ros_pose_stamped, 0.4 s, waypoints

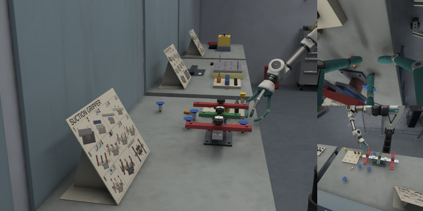R 321 -297 43, 42 51 -75, -74 67 4, 38, tips 0 -26 200, 22 13 199, -22 13 199. Base. Camera 455 1519 603, 17 -95 -27, -98 -18 0
pose: {position: {x: 0.3206, y: -0.2971, z: 0.0434}, orientation: {x: -0.372, y: 0.859, z: 0.159, w: 0.314}}
gripper: {position: 0.0380}
thumb: {thumb_x: 0.0000, thumb_y: -0.0255, thumb_z: 0.1996}
index: {index_x: 0.0218, index_y: 0.0129, index_z: 0.1995}
middle: {middle_x: -0.0218, middle_y: 0.0131, middle_z: 0.1993}
base: {forward: 0.0000, left: 0.0000, turn_left: 0.000}

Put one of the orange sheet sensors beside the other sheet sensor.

pose: {position: {x: 0.3744, y: -0.2917, z: 0.0371}, orientation: {x: -0.151, y: 0.859, z: 0.318, w: 0.372}}
thumb: {thumb_x: 0.0000, thumb_y: -0.0254, thumb_z: 0.1996}
index: {index_x: 0.0218, index_y: 0.0130, index_z: 0.1994}
middle: {middle_x: -0.0219, middle_y: 0.0131, middle_z: 0.1992}
base: {forward: 0.0001, left: 0.0000, turn_left: 0.000}
